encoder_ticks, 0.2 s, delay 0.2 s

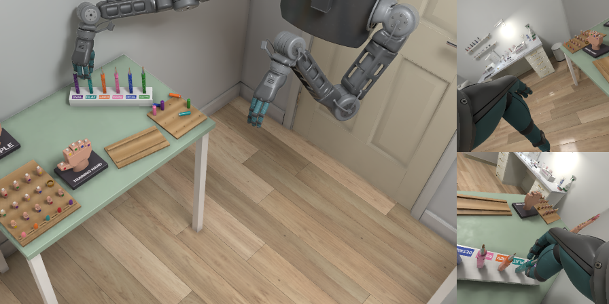R joints 22 53 9 53 66 -72 -52, 499 -686 892, -10 -3 -99, 96 26 -10, 16, tips 15 31 124, 23 62 126, 6 62 125, -10 40 66. L joints 25 -9 -37 120 -16 -115 29, 460 -3 1068, 0 0 -100, -100 0 0, 96, tips 15 12 123, 21 -106 124, 4 -106 125, -13 -107 122. Torso joints 397. Base. Camera 1612 474 2301, -58 -29 -76, -52 85 7
2297,2649,2148,2650,2804,1224,1453,16,15,31,124,23,62,126,6,62,125,-10,40,66,2336,1943,1630,3409,1869,742,2373,96,15,12,123,21,-106,124,4,-106,125,-13,-107,122,397,0,0,2048

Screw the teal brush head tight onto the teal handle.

2300,2648,2148,2647,2804,1223,1453,7,15,36,124,23,56,126,7,58,125,-10,40,66,2337,1943,1630,3409,1869,742,2373,96,15,12,123,21,-106,124,4,-106,125,-13,-107,122,397,0,0,2048
